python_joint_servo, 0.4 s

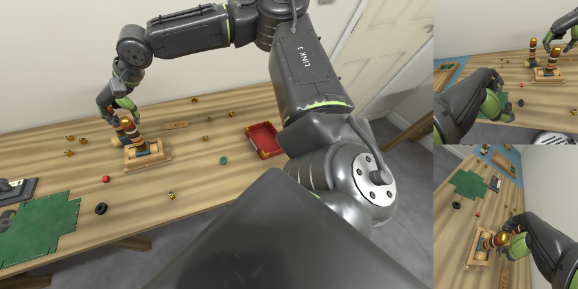R joints 112 37 -110 99 101 -45 9, 515 -74 202, 0 -1 -100, 63 78 -1, 43, tips 15 18 125, 24 75 125, 6 75 125, -10 40 66, -21 39 60. L joints 92 72 -77 136 75 -65 75, 403 174 236, 0 -39 -92, -100 1 -1, 29, tips 16 -16 107, 16 -77 108, 6 -44 74, -10 -40 66, -21 -39 59. Torso joints 389. Base. Head -41 53. Camera 78 -48 549, 45 -40 -80, -66 -75 0
right.servo_j([1.956, 0.654, -1.928, 1.730, 1.759, -0.780, 0.156])
right.gripper.move(0.043)
right.move_thumb(0.015, 0.018, 0.125)
right.move_index(0.024, 0.075, 0.125)
right.move_middle(0.006, 0.075, 0.125)
right.move_ring(-0.010, 0.040, 0.066)
right.move_little(-0.021, 0.039, 0.060)
left.servo_j([1.612, 1.265, -1.348, 2.370, 1.303, -1.143, 1.316])
left.gripper.move(0.029)
left.move_thumb(0.016, -0.016, 0.107)
left.move_index(0.016, -0.077, 0.108)
left.move_middle(0.006, -0.044, 0.074)
left.move_ring(-0.010, -0.040, 0.066)
left.move_little(-0.021, -0.039, 0.059)
torso.move(0.389)
base.move(0.000, 0.000, 0.000)
head.move(-0.724, 0.931)

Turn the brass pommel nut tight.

right.servo_j([1.752, 0.576, -1.684, 1.396, 2.183, -1.130, -0.844])
right.move_ring(-0.010, 0.041, 0.066)
left.servo_j([1.616, 1.265, -1.345, 2.369, 1.310, -1.147, 1.314])
left.gripper.move(0.030)
left.move_thumb(0.015, -0.016, 0.107)
left.move_index(0.016, -0.078, 0.108)
left.move_little(-0.021, -0.039, 0.060)
torso.move(0.387)
